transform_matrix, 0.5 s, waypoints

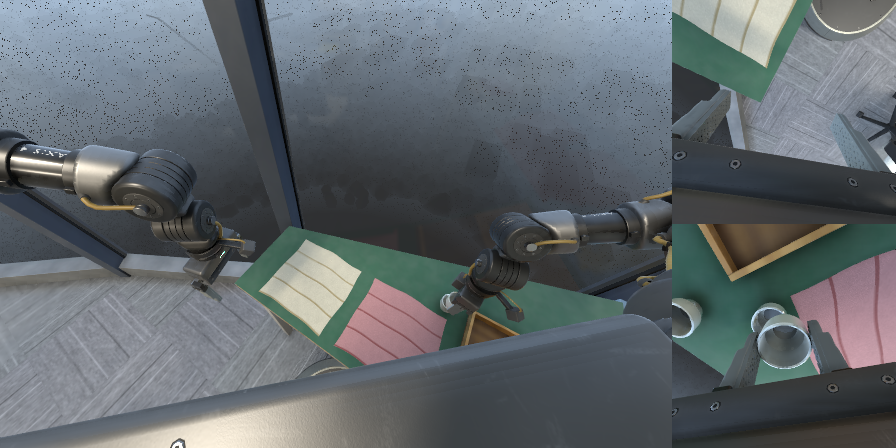R 275 -383 97, 0 0 -100, -61 79 1, 51. L 402 203 222, 0 0 -100, -89 45 0, 110. Base. Camera 125 -13 732, 60 -10 -79, -16 -99 0
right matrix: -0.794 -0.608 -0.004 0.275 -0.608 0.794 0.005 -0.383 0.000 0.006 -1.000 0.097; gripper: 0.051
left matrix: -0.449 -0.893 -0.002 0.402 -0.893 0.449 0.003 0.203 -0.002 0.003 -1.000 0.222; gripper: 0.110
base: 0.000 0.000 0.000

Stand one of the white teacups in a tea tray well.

right matrix: -0.800 -0.599 0.000 0.274 -0.599 0.800 0.003 -0.383 -0.002 0.002 -1.000 0.098; gripper: 0.045
left matrix: -0.449 -0.893 0.000 0.401 -0.893 0.449 0.003 0.204 -0.003 0.002 -1.000 0.222
base: 0.000 0.000 -0.318
